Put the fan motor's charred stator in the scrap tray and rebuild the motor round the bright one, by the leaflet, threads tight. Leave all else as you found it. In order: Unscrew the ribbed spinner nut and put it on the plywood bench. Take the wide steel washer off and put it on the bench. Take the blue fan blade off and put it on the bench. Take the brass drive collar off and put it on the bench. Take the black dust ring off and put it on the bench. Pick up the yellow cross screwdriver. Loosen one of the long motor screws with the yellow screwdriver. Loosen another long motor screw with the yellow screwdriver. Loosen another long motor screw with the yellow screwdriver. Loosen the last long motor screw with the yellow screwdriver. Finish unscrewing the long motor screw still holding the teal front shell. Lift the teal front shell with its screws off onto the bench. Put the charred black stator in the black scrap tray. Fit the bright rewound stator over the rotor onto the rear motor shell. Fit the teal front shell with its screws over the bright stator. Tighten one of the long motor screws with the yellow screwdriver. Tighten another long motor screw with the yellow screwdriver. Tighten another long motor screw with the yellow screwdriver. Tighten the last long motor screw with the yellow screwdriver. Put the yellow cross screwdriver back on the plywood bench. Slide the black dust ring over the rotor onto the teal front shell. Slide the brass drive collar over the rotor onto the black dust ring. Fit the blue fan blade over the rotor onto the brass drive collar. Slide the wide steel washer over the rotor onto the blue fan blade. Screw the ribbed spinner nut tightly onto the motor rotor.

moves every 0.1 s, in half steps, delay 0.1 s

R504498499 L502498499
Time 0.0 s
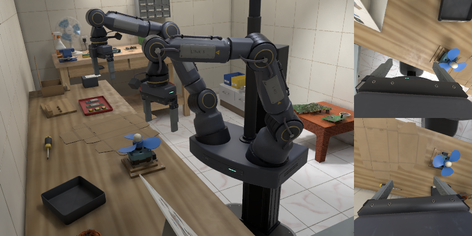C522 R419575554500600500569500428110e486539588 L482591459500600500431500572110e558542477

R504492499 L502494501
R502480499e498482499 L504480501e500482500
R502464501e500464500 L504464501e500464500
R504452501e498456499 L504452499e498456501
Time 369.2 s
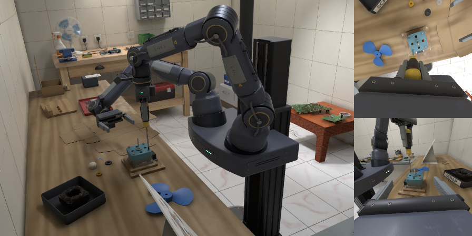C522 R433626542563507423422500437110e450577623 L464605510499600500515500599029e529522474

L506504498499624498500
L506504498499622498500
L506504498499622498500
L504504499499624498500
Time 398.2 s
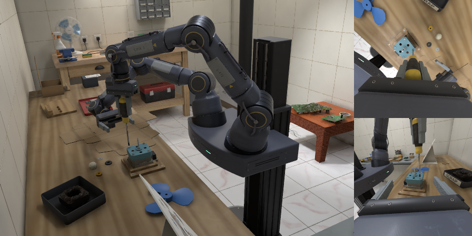C522 R433626542563507423422500437110e450577623 L443603518500600500401500512029e515528490

L502500499500378500500
L504498499501378502500
L501498498501380502500
L501500498500386500500
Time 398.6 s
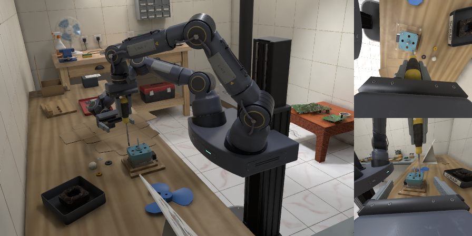C522 R433626542563507423422500437110e450577623 L443603518500600500429500430029e517526496

L502508499500430500500
L504512499500482500500
L503508497500546500500
L504504499500594500500e488506470
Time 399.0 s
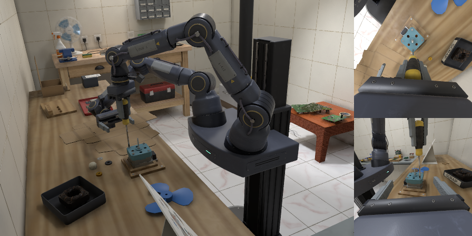C522 R433626542563507423422500437110e450577623 L443605518500600500442500419029e517526498

L504502499500616500500
L504502499500622500500
L504502499500622500500
L504502499500624500500
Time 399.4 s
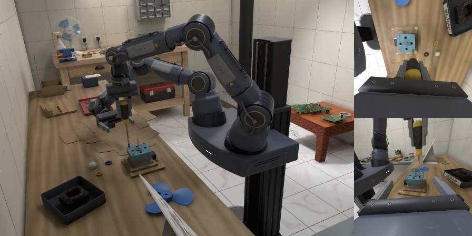C522 R433626542563507423422500437110e450577623 L443605518500600500400500492029e515527491

L503502497500624500500
L503502497500624500500
L502502499500622500500
L502502499500622500500e484518469
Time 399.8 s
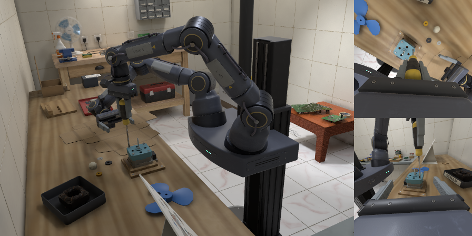C522 R433626542563507423422500437110e450577623 L443605518500600500424500565029e514529487

L504502499500624500500
L503502497502622499500
L503502497502624499500
L502502499500622500500
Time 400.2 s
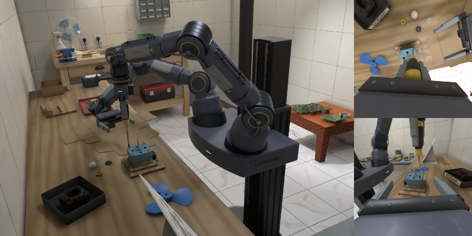C522 R433626542563507423422500437110e450577623 L443605517500600500515500599029e511532480

L502502499500622500500
L504502499502624499500e484524469
L504502499502622499500
L504502499502624499500
